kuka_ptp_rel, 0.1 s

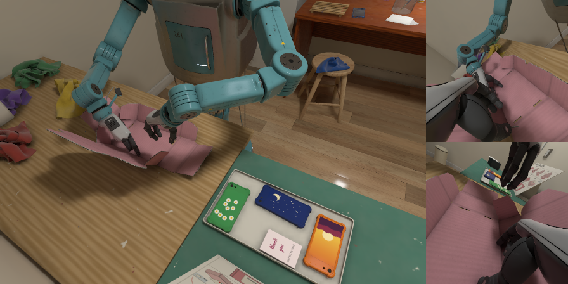R joints 56 14 -47 72 65 -70 -26, 537 -20 16, -15 6 -99, 42 91 -1, 46, tips 14 5 123, 15 89 124, 6 43 74. L joints 77 41 -69 86 104 -67 -51, 520 135 115, 0 -6 -100, -4 100 -6, 32, tips 15 -24 124, 21 -70 125, 4 -72 125. Torso joints 270. Base. Camera 879 546 664, -56 -36 -75, -48 87 -6

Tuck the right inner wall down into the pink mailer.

R: GRIP(30.5)
R: SET_index({index_x 1.0, index_y 0.8, index_z -0.5})
L: PTP_REL {A1 0.58, A2 -1.62, A3 -0.63, A4 -1.75, A5 -0.86, A6 -0.54, A7 0.23}
L: GRIP(34.5)
L: SET_thumb({thumb_x 0.3, thumb_y -1.1, thumb_z -0.4})
